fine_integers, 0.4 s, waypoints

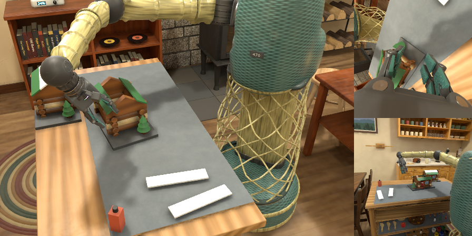R 834 -291 194, -49 20 -85, 79 -32 -53, 52. Base. Camera 1552 393 851, -71 -41 -57, -49 87 -1
83421,-29070,19426,-21936,-14826,4248,5231,0,0,0

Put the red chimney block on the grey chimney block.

83424,-29116,19479,-21948,-14842,4253,5231,2354,110,995
